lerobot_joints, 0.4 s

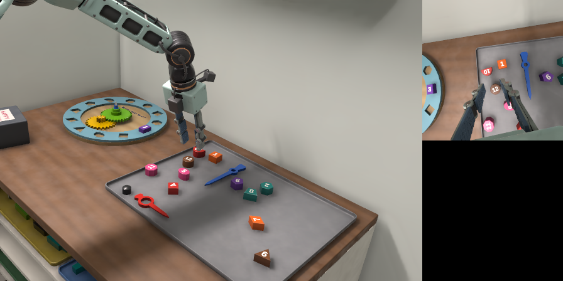R joints -11 57 -37 75 50 46 -43, 708 -100 83, 29 3 -96, 5 -100 -2, 42. Torso joints 320. Base. Camera -129 -754 639, 72 51 -46, 61 -79 8
{"j1.pos": -10.6, "j2.pos": 57.4, "j3.pos": -36.5, "j4.pos": 74.8, "j5.pos": 50.0, "j6.pos": 46.2, "j7.pos": -42.6, "grip.pos": 30, "t1.pos": 319.9, "forward.pos": 0.0, "left.pos": 0.0, "turn_left.pos": 0.0}

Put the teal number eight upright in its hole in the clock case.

{"j1.pos": 1.4, "j2.pos": 56.9, "j3.pos": -33.1, "j4.pos": 75.3, "j5.pos": 54.4, "j6.pos": 45.1, "j7.pos": -59.0, "grip.pos": 30, "t1.pos": 320.0, "forward.pos": -0.1, "left.pos": 0.2, "turn_left.pos": 0.0}
